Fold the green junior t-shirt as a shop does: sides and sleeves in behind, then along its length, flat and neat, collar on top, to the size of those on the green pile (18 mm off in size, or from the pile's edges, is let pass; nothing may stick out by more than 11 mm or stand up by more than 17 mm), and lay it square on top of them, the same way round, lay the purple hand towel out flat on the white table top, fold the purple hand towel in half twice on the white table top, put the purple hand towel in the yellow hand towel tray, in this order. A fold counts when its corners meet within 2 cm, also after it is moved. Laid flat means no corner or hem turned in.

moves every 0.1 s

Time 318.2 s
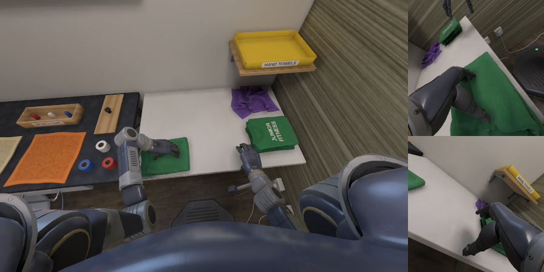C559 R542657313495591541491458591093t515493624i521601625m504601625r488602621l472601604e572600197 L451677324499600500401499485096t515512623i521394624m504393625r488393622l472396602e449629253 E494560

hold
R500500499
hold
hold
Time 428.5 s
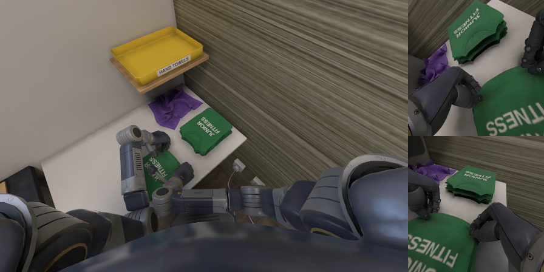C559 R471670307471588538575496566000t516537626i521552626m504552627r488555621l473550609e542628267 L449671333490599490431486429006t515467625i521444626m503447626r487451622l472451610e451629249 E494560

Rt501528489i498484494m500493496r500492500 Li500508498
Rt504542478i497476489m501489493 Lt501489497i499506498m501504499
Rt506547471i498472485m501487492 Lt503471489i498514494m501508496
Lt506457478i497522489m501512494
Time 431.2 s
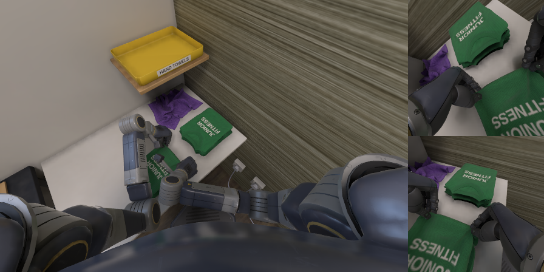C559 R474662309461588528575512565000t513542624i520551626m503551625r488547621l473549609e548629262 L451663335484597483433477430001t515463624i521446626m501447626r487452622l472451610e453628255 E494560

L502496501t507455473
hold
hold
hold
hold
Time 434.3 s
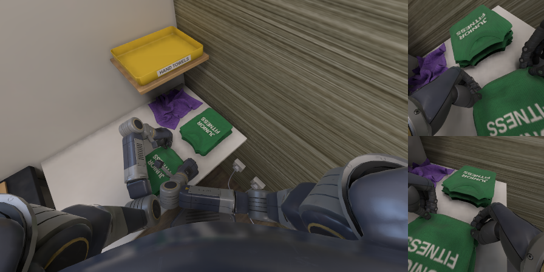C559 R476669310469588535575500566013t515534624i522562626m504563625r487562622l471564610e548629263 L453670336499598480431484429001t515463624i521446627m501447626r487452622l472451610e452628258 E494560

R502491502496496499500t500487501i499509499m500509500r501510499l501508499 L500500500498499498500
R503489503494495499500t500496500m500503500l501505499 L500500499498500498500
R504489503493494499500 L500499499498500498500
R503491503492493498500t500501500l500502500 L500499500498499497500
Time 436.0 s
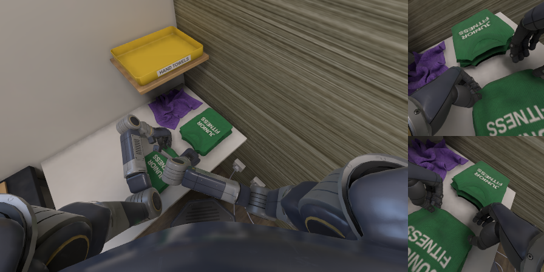C559 R477664313473596505560512579034t515522624i521571625m504572625r488572621l472574609e547629265 L453670336507596473432484429001t515463624i521446627m501447626r487452622l472451610e453627262 E494560

R496508498500499498500
R497509499501500498500
R499511499501500498500
R500511499500500499500
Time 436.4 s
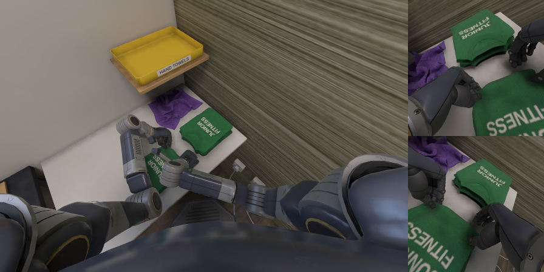C559 R476668313476597506560510580034t515522624i521571625m504572625r488572621l472574609e546628266 L453670336507596473432484429001t515463624i521446627m501447626r487452622l472451610e453627262 E494560

R500509499
R500508499
R500507499
hold
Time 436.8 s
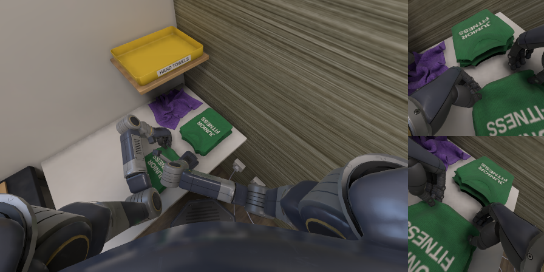C559 R476671313476597506560510580034t515522624i521571625m504571625r488571621l472574609e546628266 L452670336507596473432484429001t515463624i521446627m501447626r487452622l472451610e453627262 E494560

hold
Rt500501500r500500501
hold
Rm500500501
R500503499
R500503499499500501500t500506500i500495500m500495500r500495500l500495500
R499503498498500502500
R499503497496500503500i500495500m500495500r500495500l500495500
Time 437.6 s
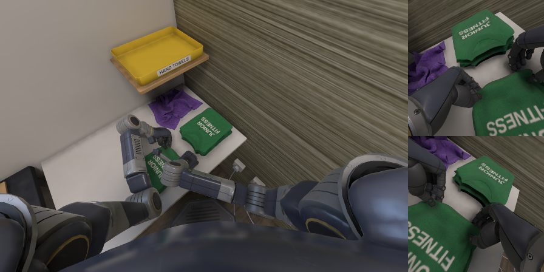C559 R475671313475597505560512579027t515525625i521568625m504567625r488567621l472570609e546628266 L452670336507596473432484429001t515463624i521446627m501447626r487452622l472451610e453627262 E494560

R499502497495500503500t500505500i500495500m500496500r500496500l500495500
R499502497495500504500t500505500i500495500m500496500r500496500l500495500
R500502497496500504500t500505500i500495500m500496501r500496501l500495500
R500502497496500503500t500505500i500495500m500496501r500497501l500495500
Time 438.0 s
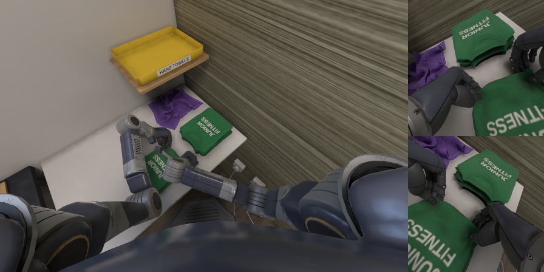C559 R475671312470595498559520578016t515531625i521562625m504562625r488562621l472564609e547629265 L453670336507596473432484429001t515463624i521446627m501447626r487452622l472451610e453627262 E494560

R499502497496500503500t500505500i500495500m500496501r499496501l500495500
R499502497495500504500t500506500i500494500m500495500r499496500l500495500
R499502497495500504500t500506500i500494500m500495500r500495500l500495500
R499501497496500503500t499507499i500493499m500495500r500495500l500495500
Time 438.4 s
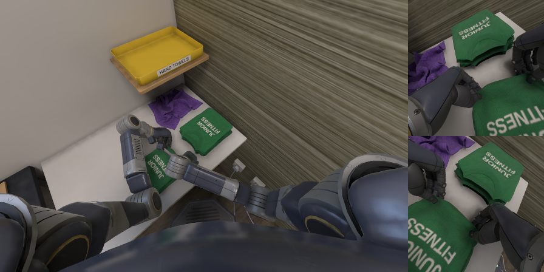C559 R474671311466594492558528577007t516534625i521557626m504556625r487556621l472558609e548629264 L452670336507596473432484429001t515463624i521446627m501447626r487452622l472451610e453627262 E494560

R499501497496500503500t499509499i500493499m500495500r500496500l500495500
R499501497496500503500t499504499i500493499m500494500r500495500l500495500
Ri500493499m500494500r500495500l500494500
Ri500492498m500493499r500495500
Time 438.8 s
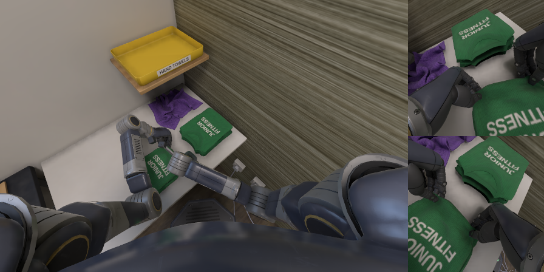C559 R473671311462592487556534575004t515533626i521553626m504552627r487550622l472552609e548629264 L452670336507596473432484429001t515463624i521446627m501447626r487452622l472451610e453627262 E494560

Rt501520494i499491497m500496497
Rt503538484i498484492m501492494
Rt506551472i497476487m501488492
Rt506551470i496474486
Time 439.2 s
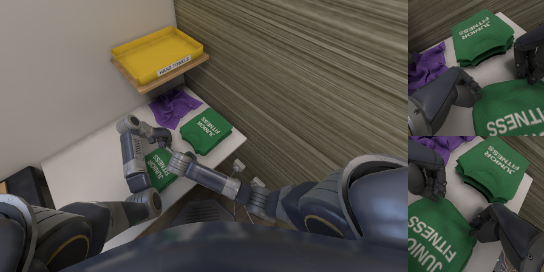C559 R473671310462592487556534575001t516536626i524551626m506553626r487547622l472549609e548629264 L453670336507596473432484429001t515463624i521446627m501447626r487452622l472451610e453627262 E494560

Ri494475487
Ri496474486
hold
hold
Ri497473486
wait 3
Rm496485492
hold
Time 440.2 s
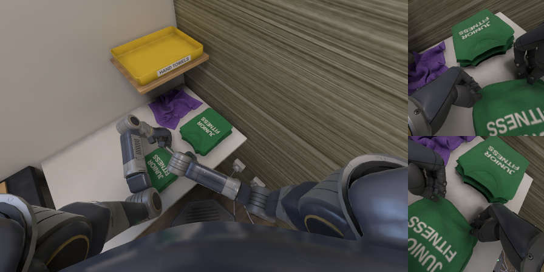C559 R473671310462592487556534575001t516537626i522552626m508553626r487547622l472549609e548629264 L453670336507596473432484429001t515463624i521446627m501447626r487452622l472451610e453627262 E494560

hold
hold
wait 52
R502499499500501501500 L501498500
R502497499501502502500 L501496500500500502500
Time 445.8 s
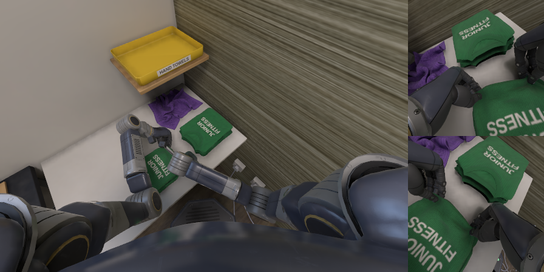C559 R474671310461591488557534575001t515537625i521553626m507553626r487547622l472549609e548629264 L453670336506596473432484429001t515463624i521446627m501447626r487452622l472451610e453627262 E494560

R502495499502502503500 L502495500500501503500
R502494499503503503500 L502494500500501503500
R502494500503503503500 L503493500500500503500
R502493500502503503500 L503493500501500504500
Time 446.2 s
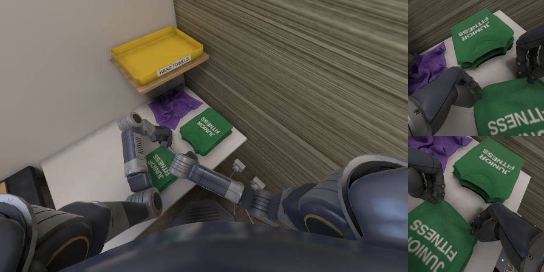C559 R474669311457590493558534574001t515537625i521553626m507553626r487547622l472549609e550629261 L453667336501596472432481429001t515463624i521446626m501447626r487452622l472451610e453627262 E494560

R503492500502503503500 L503493501501501504500
R503492500503504504500 L503493501501501504500
R503491501503504504500 L503492501501501504500
R504491501503504504500 L504491501501501505500
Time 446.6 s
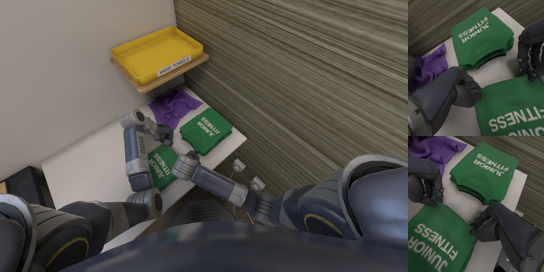C559 R475665312452587499561534572001t515537625i521553626m507553626r487547622l472549609e551629258 L454664337495596474432477430001t515463624i521446626m501447626r487452622l472451610e453627262 E494560

R504491501504505504500 L504491502501501505500
R504490501504505504500 L505490502501501505500
R505489501504506505500 L506489503502501506500
R506488503505507505500 L507488503503502507500
